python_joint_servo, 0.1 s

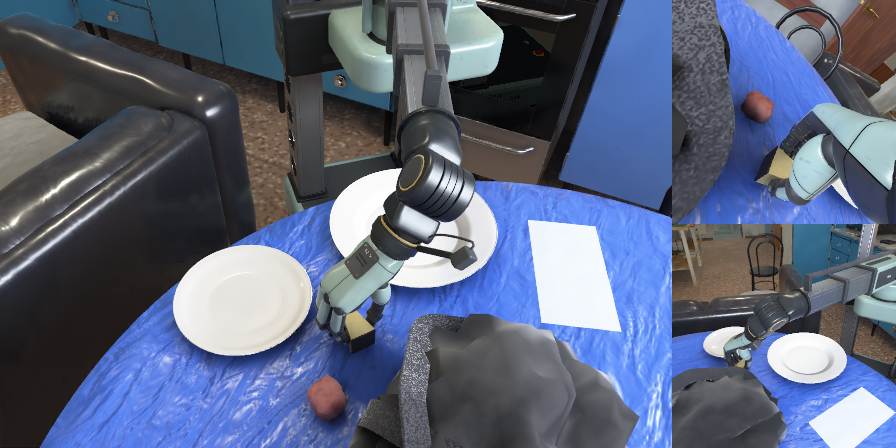R joints 19 90 122 137 -33 -73 65, 707 -323 28, 0 0 -100, 18 -98 0, 22, tips 16 27 124, 21 65 126, 4 63 126, -13 60 123. Torso joints 483. Camera 1120 -474 677, -67 20 -71, 29 96 0
arm.servo_j([0.336, 1.579, 0.122, 0.137, -0.578, -1.277, 1.139])
arm.gripper.move(0.022)
arm.move_thumb(0.016, 0.027, 0.124)
arm.move_index(0.021, 0.065, 0.126)
arm.move_middle(0.004, 0.063, 0.126)
arm.move_ring(-0.013, 0.060, 0.123)
torso.move(0.483)

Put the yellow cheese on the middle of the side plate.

arm.servo_j([0.336, 1.621, 0.123, 0.138, -0.572, -1.312, 1.116])
arm.gripper.move(0.007)
arm.move_thumb(0.016, 0.045, 0.119)
arm.move_index(0.020, 0.052, 0.122)
arm.move_middle(0.004, 0.058, 0.124)
arm.move_ring(-0.012, 0.057, 0.122)
